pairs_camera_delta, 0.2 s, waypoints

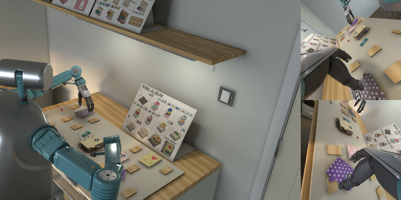R -174 321 1465, 0 92 39, -1 -39 92, 82, tips 15 -2 124, 21 95 125, 4 95 125. L -401 43 1902, -7 90 43, -72 -34 60, 88, tips 15 4 124, 21 -99 125, 4 -98 125. Base. Camera 1005, 8 -89 -44

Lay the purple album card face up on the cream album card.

R: position x=+0 y=+0 z=+0 rotation rx=+0.0 ry=+0.0 rz=+0.0 grip=-1 thumb thumb_x=+0 thumb_y=+1 thumb_z=+0 index index_x=+0 index_y=+0 index_z=+0 middle middle_x=+0 middle_y=+0 middle_z=+0 | L: position x=-15 y=-5 z=+46 rotation rx=+0.4 ry=-0.7 rz=+0.1 thumb thumb_x=+0 thumb_y=+0 thumb_z=+0 index index_x=+0 index_y=+0 index_z=+0 middle middle_x=+0 middle_y=+0 middle_z=+0 | base forward=+0 left=+0 turn_left=+0.0
